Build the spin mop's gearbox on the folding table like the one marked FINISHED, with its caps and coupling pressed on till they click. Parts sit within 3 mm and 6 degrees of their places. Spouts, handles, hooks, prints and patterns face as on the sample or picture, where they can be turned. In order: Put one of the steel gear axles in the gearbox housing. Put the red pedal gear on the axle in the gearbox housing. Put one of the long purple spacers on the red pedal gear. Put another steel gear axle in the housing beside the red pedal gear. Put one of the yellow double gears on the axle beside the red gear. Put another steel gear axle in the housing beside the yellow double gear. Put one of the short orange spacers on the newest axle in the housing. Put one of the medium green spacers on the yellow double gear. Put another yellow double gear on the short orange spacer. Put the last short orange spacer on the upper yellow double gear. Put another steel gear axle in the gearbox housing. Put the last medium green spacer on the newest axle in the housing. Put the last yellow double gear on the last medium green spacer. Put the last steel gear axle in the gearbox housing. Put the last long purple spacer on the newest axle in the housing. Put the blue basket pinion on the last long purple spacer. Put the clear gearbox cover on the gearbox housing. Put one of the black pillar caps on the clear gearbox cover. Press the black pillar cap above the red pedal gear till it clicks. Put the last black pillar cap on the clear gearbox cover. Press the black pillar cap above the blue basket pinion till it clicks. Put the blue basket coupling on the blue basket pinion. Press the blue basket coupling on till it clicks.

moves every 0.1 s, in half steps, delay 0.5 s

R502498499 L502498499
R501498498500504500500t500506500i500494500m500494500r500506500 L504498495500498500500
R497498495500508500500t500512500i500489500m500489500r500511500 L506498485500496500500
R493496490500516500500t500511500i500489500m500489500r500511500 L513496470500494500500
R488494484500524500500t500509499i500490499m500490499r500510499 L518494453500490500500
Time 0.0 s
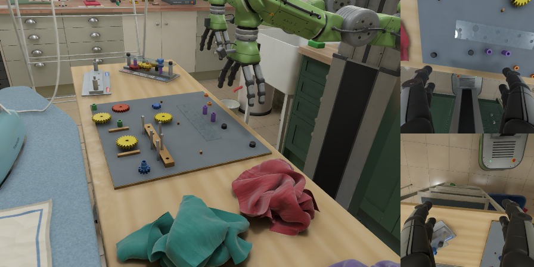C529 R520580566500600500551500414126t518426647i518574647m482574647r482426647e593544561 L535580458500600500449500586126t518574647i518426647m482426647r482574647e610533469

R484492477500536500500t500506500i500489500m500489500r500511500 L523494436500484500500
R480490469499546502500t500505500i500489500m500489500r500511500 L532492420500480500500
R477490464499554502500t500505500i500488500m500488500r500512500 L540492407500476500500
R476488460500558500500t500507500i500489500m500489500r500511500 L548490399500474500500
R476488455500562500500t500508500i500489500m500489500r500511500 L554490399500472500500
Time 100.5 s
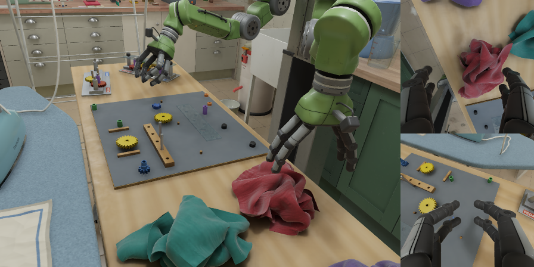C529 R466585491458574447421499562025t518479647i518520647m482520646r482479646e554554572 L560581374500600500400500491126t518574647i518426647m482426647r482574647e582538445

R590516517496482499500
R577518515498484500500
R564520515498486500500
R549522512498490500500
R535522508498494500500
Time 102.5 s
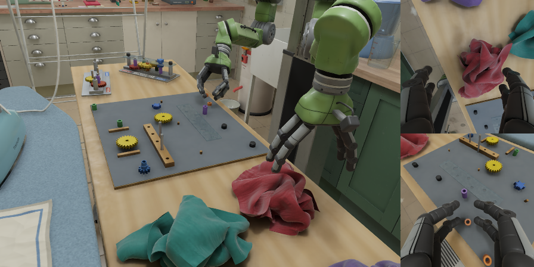C529 R514599495476570433406500533025t518479647i518520647m482520646r482479646e574565600 L560581374500600500400500491126t518574647i518426647m482426647r482574647e582538445

hold
hold
Rt500504500i500497500m500498500r500502500
Rt500506500i500495500m500496500r500504500
Rt500506500i500495500m500496500
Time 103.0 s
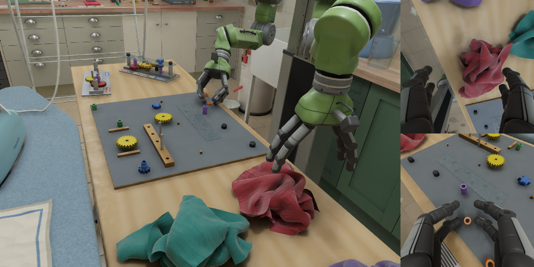C529 R514603495476570433406500533025t518479647i518520647m482520646r482479646e574566600 L560581374500600500400500491126t518574647i518426647m482426647r482574647e582538445

Rt500506500i500495500m500496500r500504500
Rt500506500i500495500m500496500r500504500
Rt500506500i500495500m500496500r500504500
Rt500506500i500494500m500496500r500504500
Rt500506500i500494500m500495500r500505500
Ri500494500m500501500r500499500
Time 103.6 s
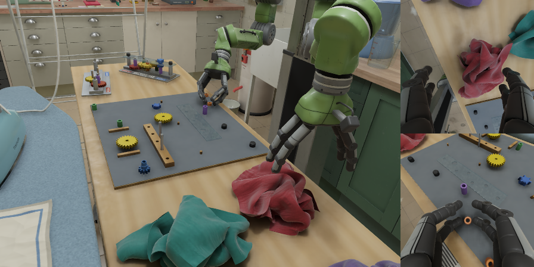C529 R515603495476570433406500533013t518486647i518515647m482517646r482483646e574566600 L560581374500600500400500491126t518574647i518426647m482426647r482574647e582538445

Rt500502499i500497499m500497499r500503499
Rt500505497i500492496m500490496r500510496
Rt500503498i500496497m500494498r500506498
hold
hold
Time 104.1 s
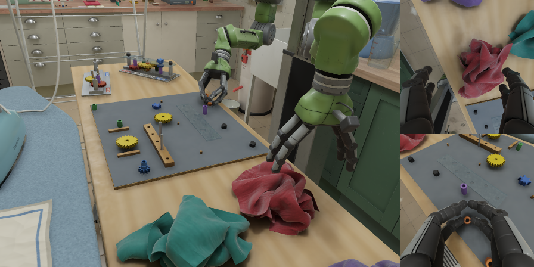C529 R515603495476570433406500533000t518494647i518508648m482514647r482486647e574566600 L560581374500600500400500491126t518574647i518426647m482426647r482574647e582538445

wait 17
R500492502
R500484500
R492474499
R483470495
R465470488498498502500
R450474484
R433476479
R419478474
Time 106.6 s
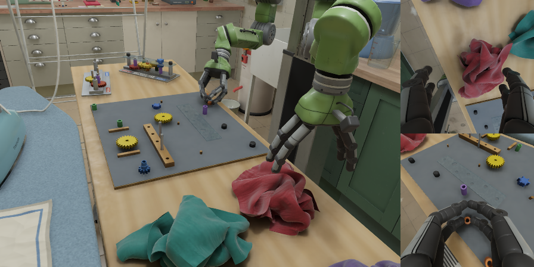C529 R514600495476570433406500533000t518495646i518508646m482513647r482487647e574566599 L560581374500600500400500491126t518574647i518426647m482426647r482574647e582538445

R407478472t500502498
R399480473500498500500
R392482476t500502499
R392482478
R391482484500500500500
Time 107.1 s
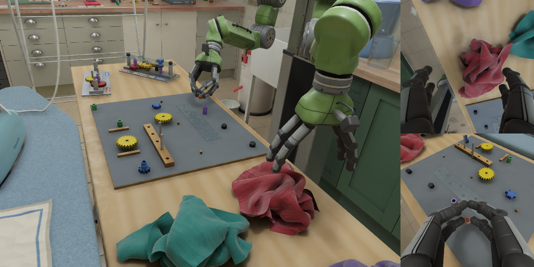C529 R502594491476569432405500532000t518495646i518508646m482513647r482487647e568569585 L560581374500600500400500491126t518574647i518426647m482426647r482574647e582538445

R392484492t500502499
R390486504500500502500
R390488514500498502500
R394488529
R398486542
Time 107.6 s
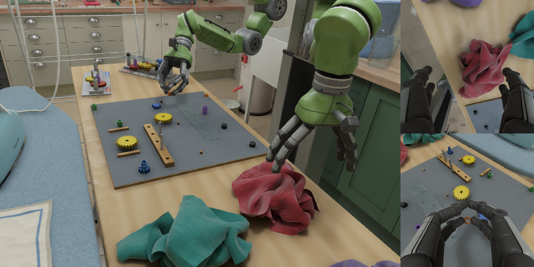C529 R472589483478569431405500531000t518494646i518507646m482513647r482487647e547569567 L560581373500600500400500491126t518574647i518426647m482426647r482574647e582538445

R404488555
R410486566500500502500
R418488578502498500500
R425488585
R432488590
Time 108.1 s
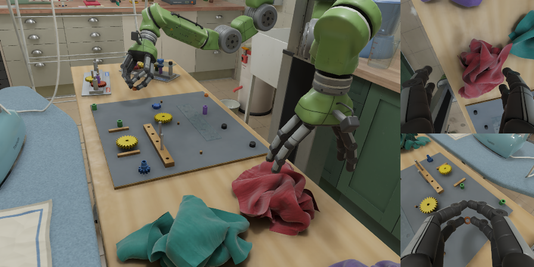C529 R446586486479569431404500529000t518494646i518507646m482513647r482487647e525564560 L560581373500600500400500491126t518574647i518426647m482426647r482574647e582538445

R440492595500500502500
R445494596500498502500
R450496595
R455498590
R460502583
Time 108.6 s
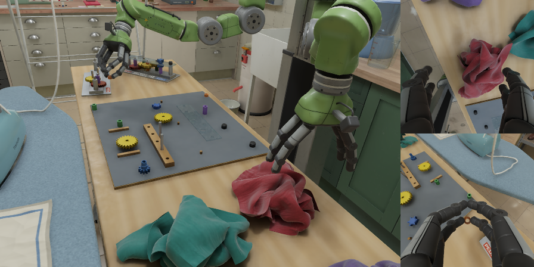C529 R424583505480570431404500528000t518494646i518507646m482513647r482487647e509556564 L560581374500600500400500491126t518574647i518426647m482426647r482574647e582538445

R468506570
R474508559
R482512546500500500500
R488512535
R492514521
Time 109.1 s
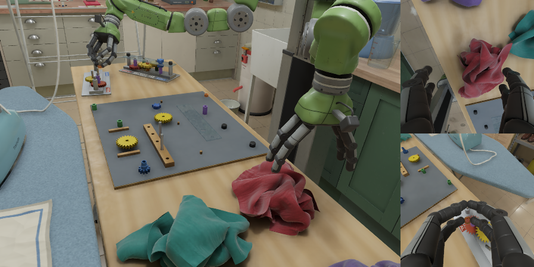C529 R410582529481569430404500527000t518494646i518507646m482513647r482487647e498550573 L560581374500600500400500491126t518574647i518426647m482426647r482574647e582538445

R496510510
R501506504
hold
Rt500503499
hold
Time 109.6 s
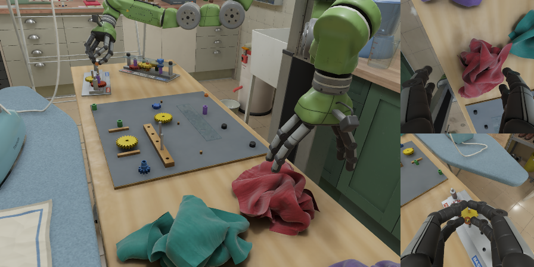C529 R404585541481569430404500527000t518494646i518507646m482513647r482487647e493547578 L560581374500600500400500491126t518574647i518426647m482426647r482574647e582538445

hold
Rt500502499
hold
R502498498
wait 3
R502502500
R504504501502498500500
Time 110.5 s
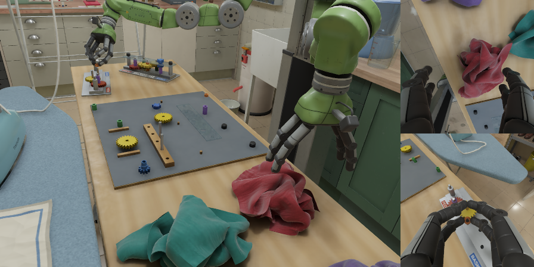C529 R404587542481569430404500527000t518494646i518507646m482513647r482487647e493548578 L560581374500600500400500491126t518574647i518426647m482426647r482574647e582538445

R504504501
R502504500
R502504500
R502504502
R502504502
